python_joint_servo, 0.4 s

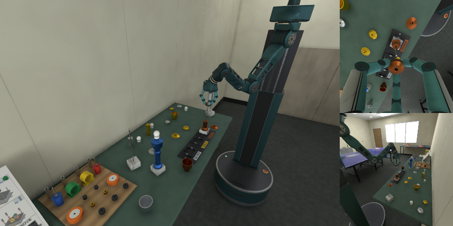R joints 33 29 98 -36 -103 -133, 428 -305 254, 0 0 -100, 10 99 0, 32, tips 0 -25 151, 21 12 151, -21 12 151. Torso joints 805. Base. Camera 1383 1 697, -75 -47 -47, -54 84 1
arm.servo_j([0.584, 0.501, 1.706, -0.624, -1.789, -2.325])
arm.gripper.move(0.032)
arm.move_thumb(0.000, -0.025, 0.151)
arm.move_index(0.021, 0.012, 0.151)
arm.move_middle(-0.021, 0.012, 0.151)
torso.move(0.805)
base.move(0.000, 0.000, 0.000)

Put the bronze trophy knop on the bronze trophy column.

arm.servo_j([0.608, 0.472, 1.725, -0.612, -1.770, -2.333])
arm.gripper.move(0.017)
arm.move_thumb(0.000, -0.018, 0.149)
arm.move_index(0.011, 0.006, 0.147)
arm.move_middle(-0.010, 0.007, 0.147)
base.move(0.000, 0.000, -0.001)
